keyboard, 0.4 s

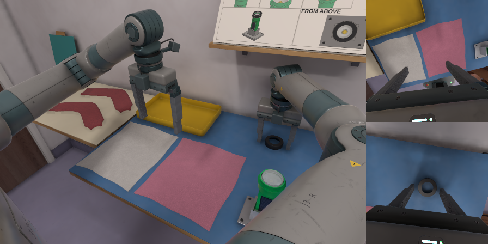R 281 542 607, 5 99 10, 87 1 -50, 86. L -98 374 538, 0 100 0, 79 0 -61, 128. Base. Camera 560, -4 58 81, 100 8 0

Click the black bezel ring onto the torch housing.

R> d1 w2
